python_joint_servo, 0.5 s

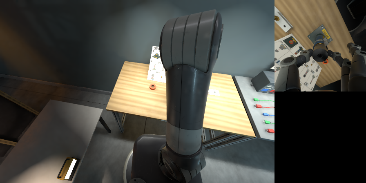R joints -35 24 -60 111 6 69 170, 521 -125 1028, 0 0 -100, -70 72 0, 42, tips 0 -34 175, 30 94 176, 0 31 178, -30 95 176. Torso joints 747. Base. Head 4 55. Camera 12 162 1606, 58 4 -82, 7 -100 0
arm.servo_j([-0.609, 0.423, -1.053, 1.938, 0.103, 1.204, 2.975])
arm.gripper.move(0.042)
arm.move_thumb(0.000, -0.034, 0.175)
arm.move_index(0.030, 0.094, 0.176)
arm.move_middle(0.000, 0.031, 0.178)
arm.move_ring(-0.030, 0.095, 0.176)
torso.move(0.747)
base.move(0.000, 0.000, 0.000)
head.move(0.073, 0.955)

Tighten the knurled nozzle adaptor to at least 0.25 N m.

arm.servo_j([-0.524, 0.371, -0.927, 1.933, 0.018, 1.182, 2.432])
arm.gripper.move(0.055)
arm.move_thumb(0.000, -0.040, 0.176)
arm.move_index(0.030, 0.109, 0.168)
arm.move_middle(0.000, 0.038, 0.178)
arm.move_ring(-0.030, 0.111, 0.168)
